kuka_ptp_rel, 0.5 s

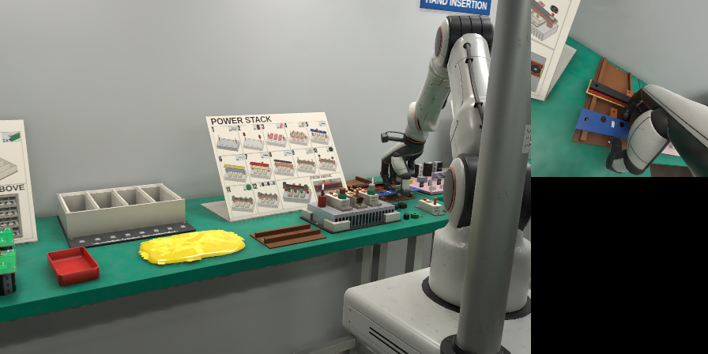R joints 38 40 81 12 30 -43, 675 -421 11, -6 -4 -100, 95 -32 -4, 30, tips 23 31 155, 23 103 156, 9 62 105, -14 58 90, -31 56 83. Torso joints 428. Base. Camera -399 670 398, 85 -48 -22, -49 -87 2

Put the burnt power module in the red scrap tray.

PTP_REL {A1 0.06, A2 -1.47, A3 -0.65, A4 -1.88, A5 2.37, A6 0.75}
GRIP(28.8)
SET_index({index_x -0.1, index_y -1.1, index_z -0.7})
SET_middle({middle_x 0.0, middle_y -0.6, middle_z 1.5})
SET_ring({ring_x 0.0, ring_y -1.0, ring_z 2.9})
